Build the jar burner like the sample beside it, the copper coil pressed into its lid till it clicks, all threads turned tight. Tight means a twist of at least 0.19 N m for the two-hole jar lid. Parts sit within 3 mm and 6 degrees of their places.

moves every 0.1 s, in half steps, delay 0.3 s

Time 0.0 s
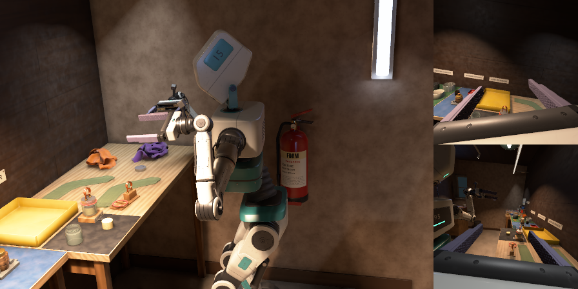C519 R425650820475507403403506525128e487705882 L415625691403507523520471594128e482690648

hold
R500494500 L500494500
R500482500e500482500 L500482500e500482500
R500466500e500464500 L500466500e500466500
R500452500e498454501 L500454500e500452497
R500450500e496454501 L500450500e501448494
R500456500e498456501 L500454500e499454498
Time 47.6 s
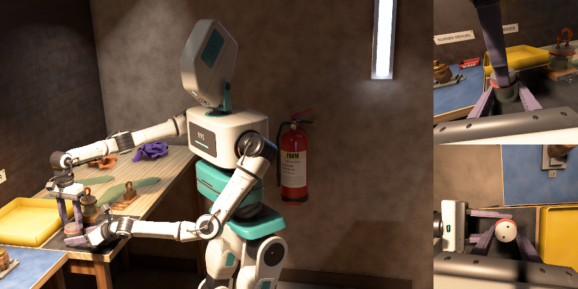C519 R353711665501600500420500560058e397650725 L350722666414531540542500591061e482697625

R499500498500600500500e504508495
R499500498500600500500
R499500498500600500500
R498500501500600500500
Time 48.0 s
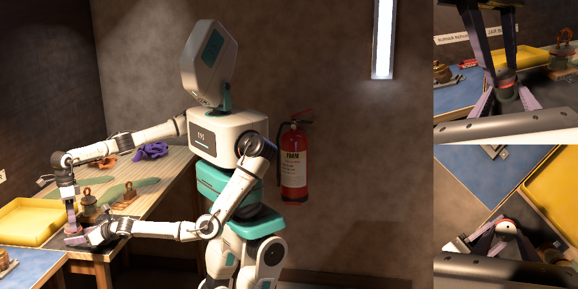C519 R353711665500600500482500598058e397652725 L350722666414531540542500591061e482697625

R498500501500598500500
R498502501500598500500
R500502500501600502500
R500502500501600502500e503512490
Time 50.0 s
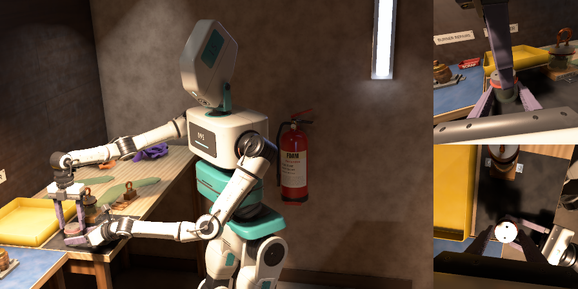C519 R353711665500600500597500475072e398656723 L350722666414531540542500591061e483697625

R504478505500498500500
R512472519500492503488
R526478540496484505500
R535486559493478510500
R536488563491476517500
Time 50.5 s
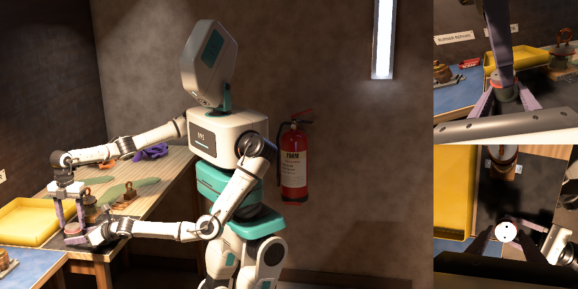C519 R353708665500600500597500476072e397656726 L350722666414531540542500591061e482697625

R536490563490476520500
R537492568488474524500
R541492577489472531500e523528631
R546490586493470530500e532516630
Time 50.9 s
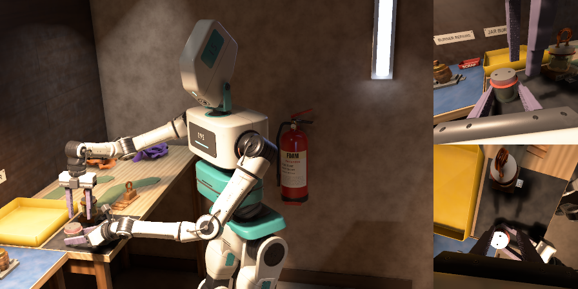C519 R361705677489599494599510491060e396665750 L350722666414531540542500591061e482697625

R548490592501470524500e534494623
R548492595509470515500
R547492597516468508500
R547494600520468500500
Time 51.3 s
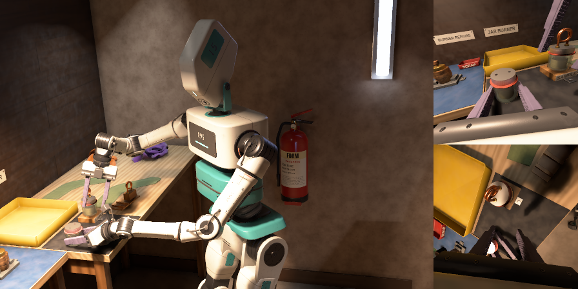C519 R370703695470594483594532510060e402667778 L350722666414531540542500591061e482697625

R545494604524470492500
R540496608525470483500
R536496609525468473500
R530496608521468469500
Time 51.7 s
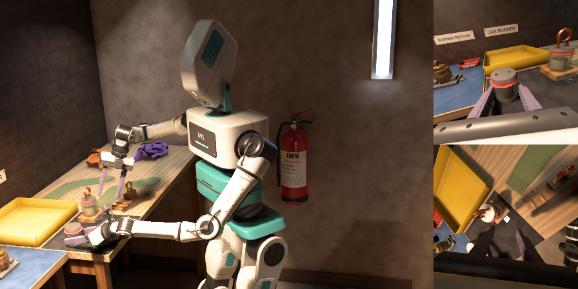C519 R380701716468594487587534536060e411658798 L350722666414531540542500591061e482697625

R525496604516470468500
R518498595510472474500
R511500580505476484500
R507502565503480490500
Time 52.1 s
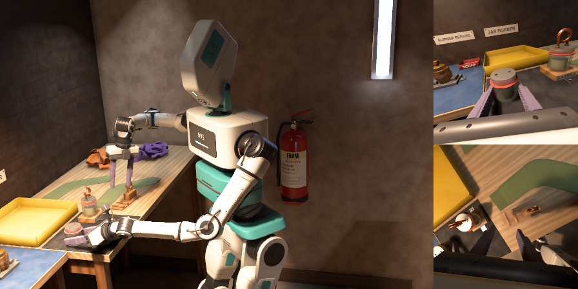C519 R388700739489599497580511559060e422644812 L350722666414531540542500591061e482697625

R504502548500486497500
R502502532500492500500
hold
hold
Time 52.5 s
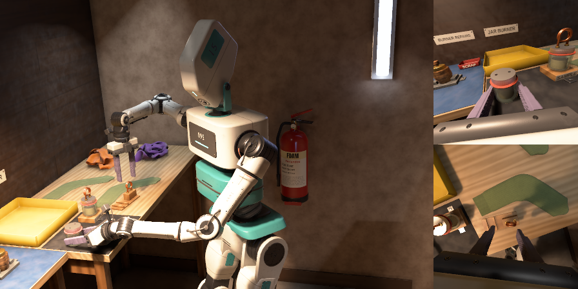C519 R390700756500600500569500572060e432631819 L350722666414531540542500591061e482697625

hold
hold
hold
R499520498
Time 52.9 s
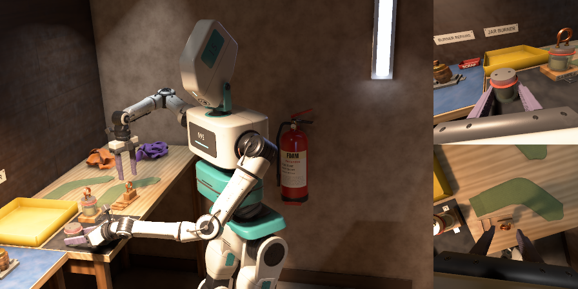C519 R390701758500600500568500574060e434629820 L350722666414531540542500591061e482697625

R500540497
R502550499
R500552500
R500546500
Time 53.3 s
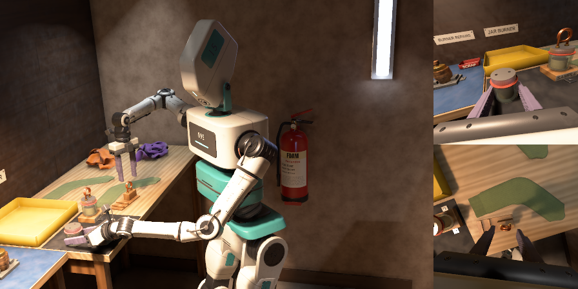C519 R390705758500600500568500574060e433629819 L350722666414531540542500591061e482697625

R500536500
R500520500
hold
hold
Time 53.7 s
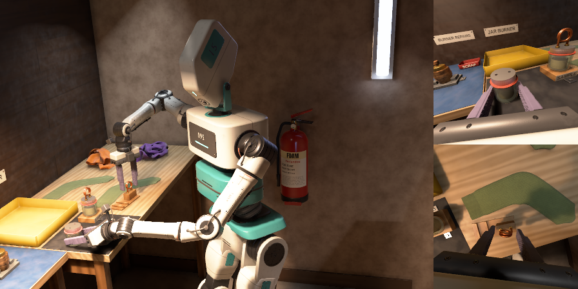C519 R390715758500600500568500574060e432631819 L350722666414531540542500591061e482697625

hold
R500500500500500500460
hold
hold
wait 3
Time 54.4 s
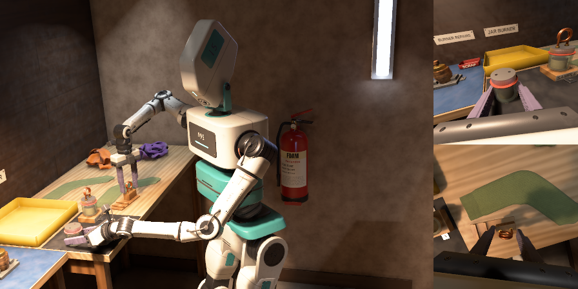C519 R390716758500600500568500574060e432631819 L350722666414531540542500591061e482697625

hold
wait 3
R500480500
R500460500
R500448500
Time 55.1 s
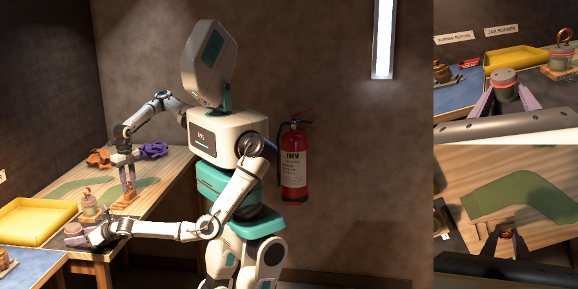C519 R390716758500600500568500574035e432631819 L350722666414531540542500591061e482697625

R500446493
R496454465501498502500
R493466432500498507500
R485476408498498517500
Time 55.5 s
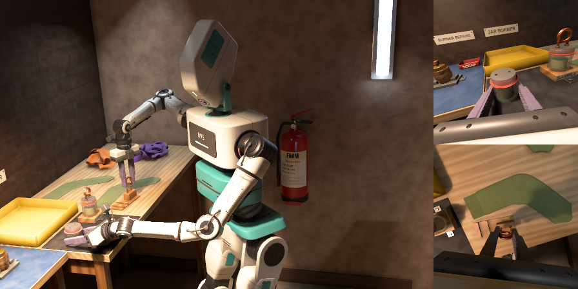C519 R390707758500600500568500574035e433630819 L350722666414531540542500591061e482697625

R478482396495496526500e429584441
R470486389490496533500
R466486387486496534500
R465486388484496528500
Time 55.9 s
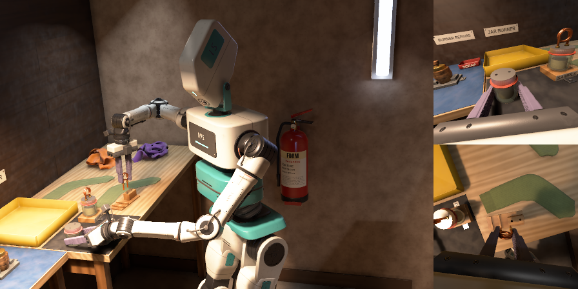C519 R388700742491600499566507575035e419647810 L350722666414531540542500591061e482697625

R461488391485496519500
R458490393486496511500
R458490396491496505500
R457490399496494495500e457504405
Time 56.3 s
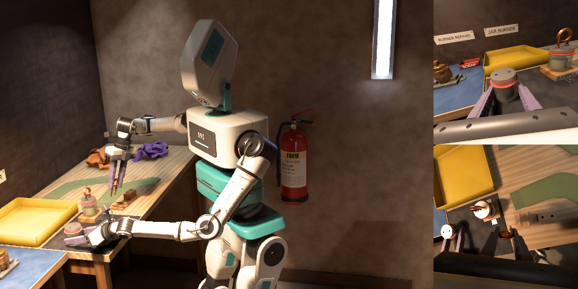C519 R380697718470595489560528575035e407660793 L350722666414531540542500591061e482697625

R457492402500494487500e457478402
R458496409507496480500e459458395
R462498415514498472500e465442386
R464498424516498472500e478444386
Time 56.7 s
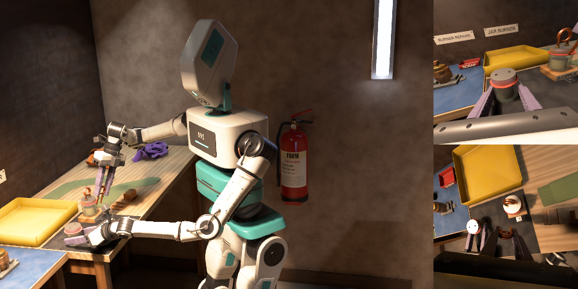C519 R371695696470594484558531575035e398661772 L350722666414531540542500591061e482697625

R467500432514496476500e491452386
R470504438513498480500e502454395
R468506442509498485500e511460400
R471508449504498492500
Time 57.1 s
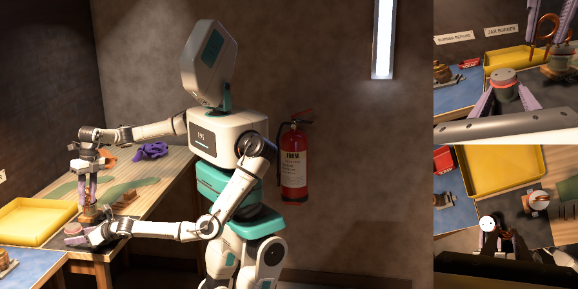C519 R363694678490599494560511579035e392650746 L350722666414531540542500591061e482697625

R477510460
R483508475500500500500
R491504489
hold
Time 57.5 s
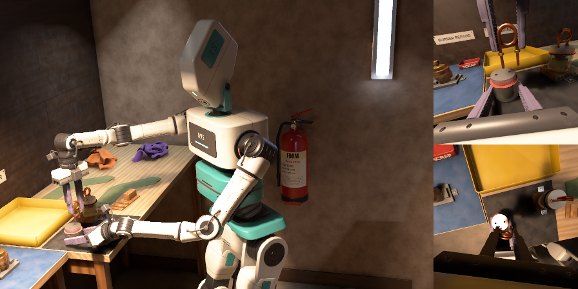C519 R357696665500600500560500580035e395643727 L350722666414531540542500591061e482697625

hold
hold
hold
hold
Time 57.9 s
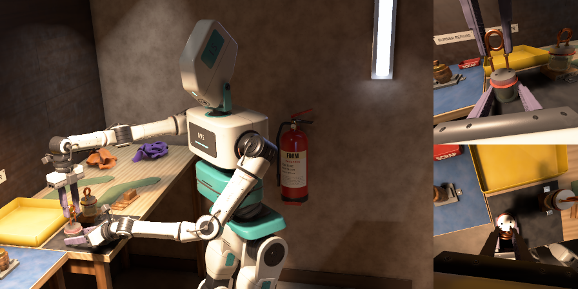C519 R355696663500600500560500580035e396642724 L350722666414531540542500591061e482697625

hold
R495504504
R492510506
R490510507500498500500
R492508506
R495508504
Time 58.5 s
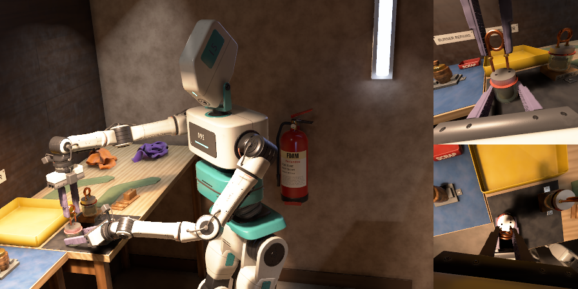C519 R354697664500600500560500580035e396643725 L350722666414531540542500591061e482697625

R498510501
R500510500
R502510499
R502508499
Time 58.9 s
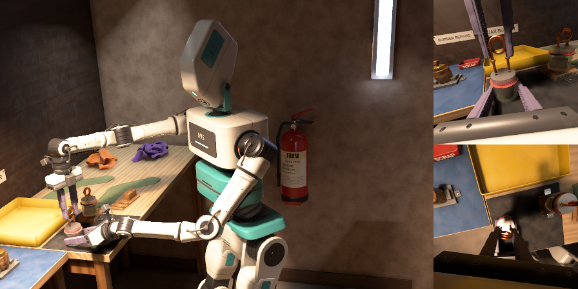C519 R353699665500600500559500581035e396644725 L350722666414531540542500591061e482697625

hold
hold
hold
R500512500
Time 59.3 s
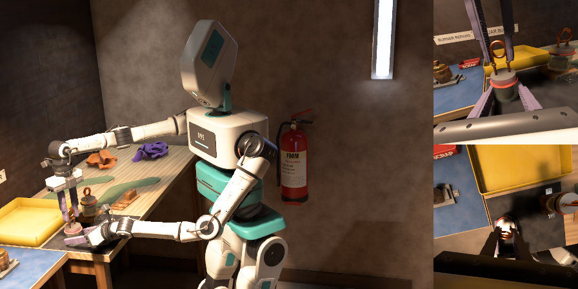C519 R353701665500600500559500581035e396644725 L350722666414531540542500591061e482697625

R500526500
R500530500
R500526500
R500524500
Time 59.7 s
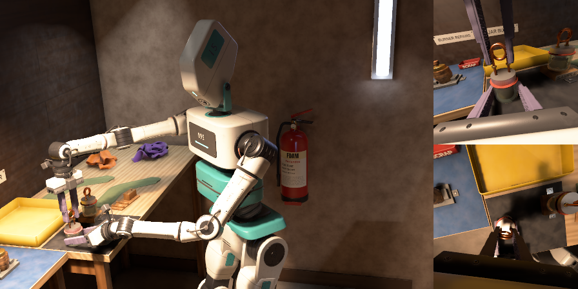C519 R353704665500600500559500581035e396646725 L350722666414531540542500591061e482697625

R501524502
R501532502
R501540502
hold
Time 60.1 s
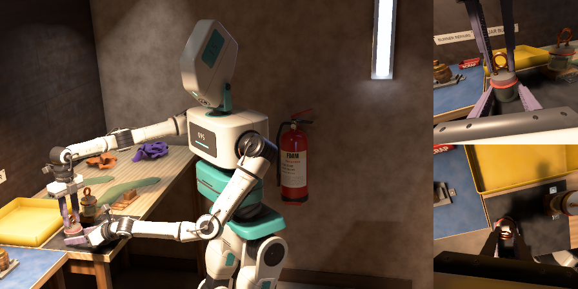C519 R353707665499600500559500581035e396647726 L350722666414531540542500591061e482697625

hold
hold
R500526500
R500514500
R500504500
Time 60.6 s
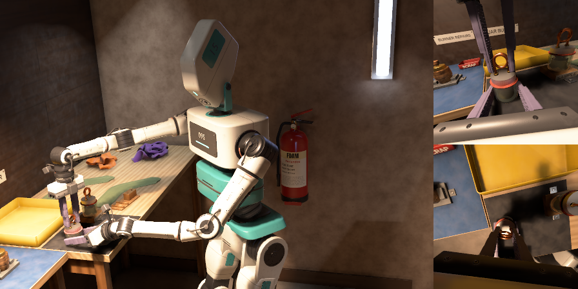C519 R353707665499600500559501581035e396647726 L350722666414531540542500591061e482697625

R500494500
R500492500
hold
hold
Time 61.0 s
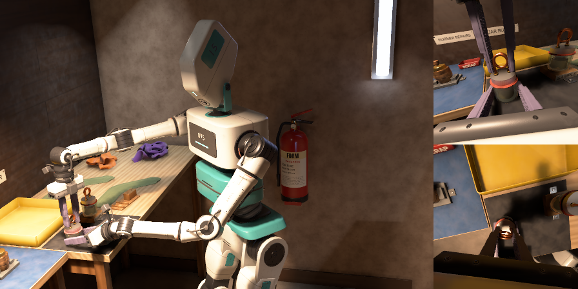C519 R353707665500600500559500581035e396647726 L350721666414531540542500591061e482697625

hold
R501500502
R501504502499500498524 L502504499500500500523
hold
L500500500
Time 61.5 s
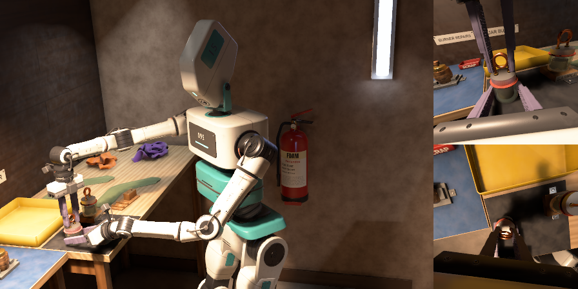C519 R353706665499600500559500581035e396647726 L350721666414531540542500591061e482697625

R500500500
hold
hold
R500498500500500500524 L502498499500500500514
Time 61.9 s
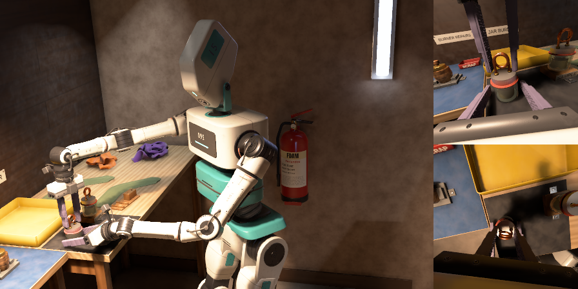C519 R353707665500600500559500581059e396647726 L350722666414531540542500591084e482697625

R500482500500498503500 L515494493
R500462500498496504516 L532490486500500500507
R505442504496496505500 L544484481
R513432510495494509500 L549478478
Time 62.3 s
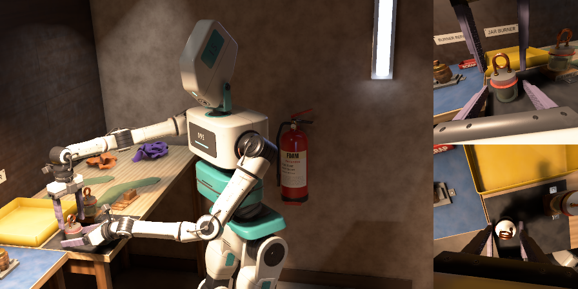C519 R353705665499600499559501581083e396647726 L352721665414531540542500591098e484698624

R521440517489488516500 L545472480
R527456522486482524500 L541468481
R531470524486480524500 L538466484
R534478524487482520500 L536464485
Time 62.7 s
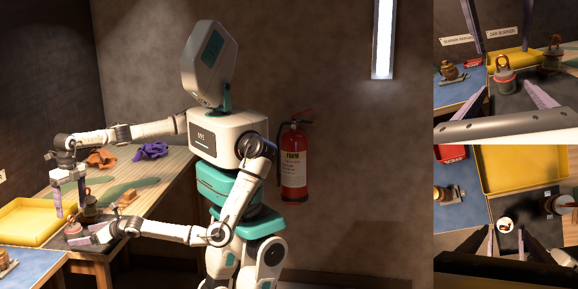C519 R356692666491599494553509584096e393644736 L362716661414531540542500591105e493702619

R529484521489488516500 L530466487
R522490516493490510500 L523474490
R513496510496494505500 L511484494
R505498504 L503494498
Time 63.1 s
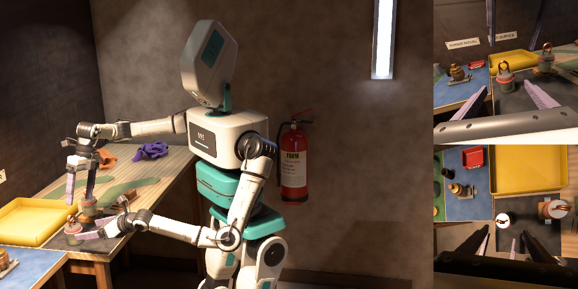C519 R362686672476596483540526588096e392646753 L369709657414531540542500591105e499704615

R500500500500500500500
hold
L500500500
hold
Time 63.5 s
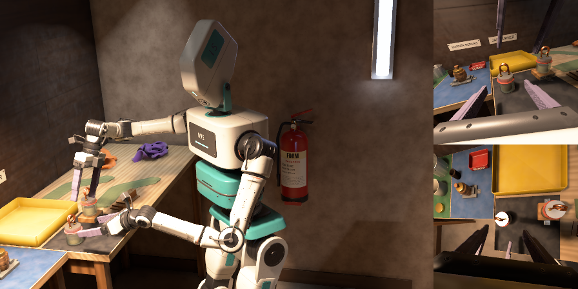C519 R364686673474594480537529589096e392646756 L371707656414531540542500591105e501704614

hold
hold
hold
hold
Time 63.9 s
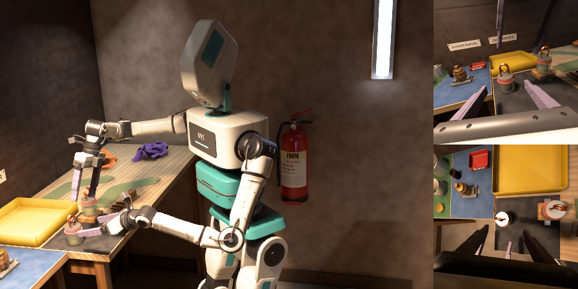C519 R364686673474595480537528589096e392646756 L371707656414531540542500591105e501704614

hold
hold
hold
hold
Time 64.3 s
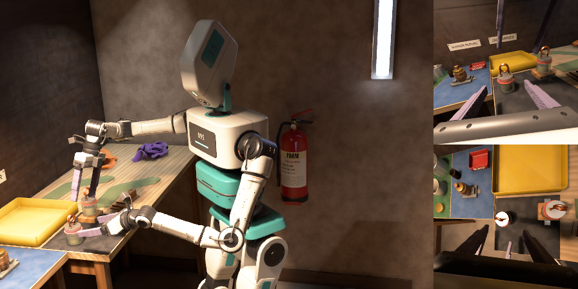C519 R364686673474595480537528589096e392646756 L371707656414531540542500591105e501704614

done
